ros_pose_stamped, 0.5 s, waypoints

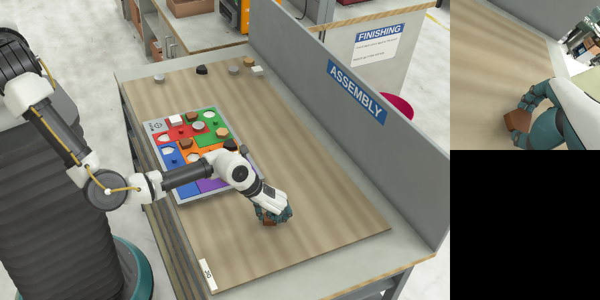R 461 -573 34, 0 0 -100, 76 -65 0, 32, tips 15 22 124, 24 68 125, 7 70 124, -10 41 58, -21 40 52. Base. Camera -110 -1138 1021, 43 59 -68, 81 -59 0
pose: {position: {x: 0.4608, y: -0.5730, z: 0.0336}, orientation: {x: -0.908, y: -0.419, z: -0.001, w: 0.002}}
gripper: {position: 0.0317}
thumb: {thumb_x: 0.0147, thumb_y: 0.0221, thumb_z: 0.1240}
index: {index_x: 0.0238, index_y: 0.0680, index_z: 0.1253}
middle: {middle_x: 0.0065, middle_y: 0.0696, middle_z: 0.1245}
ring: {ring_x: -0.0097, ring_y: 0.0408, ring_z: 0.0576}
little: {little_x: -0.0215, little_y: 0.0404, little_z: 0.0525}
base: {forward: 0.0000, left: 0.0000, turn_left: 0.000}

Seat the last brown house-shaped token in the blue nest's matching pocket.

pose: {position: {x: 0.4613, y: -0.5726, z: 0.0449}, orientation: {x: -0.906, y: -0.423, z: -0.001, w: 0.001}}
gripper: {position: 0.0172}
thumb: {thumb_x: 0.0161, thumb_y: 0.0359, thumb_z: 0.1212}
index: {index_x: 0.0227, index_y: 0.0607, index_z: 0.1232}
middle: {middle_x: 0.0063, middle_y: 0.0648, middle_z: 0.1231}
ring: {ring_x: -0.0102, ring_y: 0.0424, ring_z: 0.0558}
little: {little_x: -0.0215, little_y: 0.0417, little_z: 0.0512}
